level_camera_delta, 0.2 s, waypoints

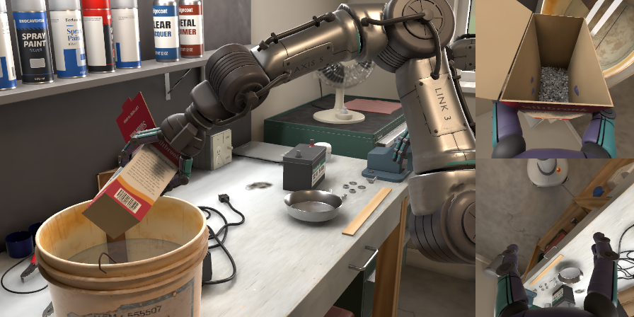R 328 274 866, 0 100 0, -98 0 -21, 83, tips 0 -50 96, 8 49 97, -8 49 97. L -120 214 611, -69 72 11, 72 69 -1, 47, tips 0 29 96, 8 -30 97, -8 -29 97. Camera 548, 0 30 95, 100 1 0

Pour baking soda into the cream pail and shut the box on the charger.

R500500500 L492507507484500509485t500474492i500519497m500523495
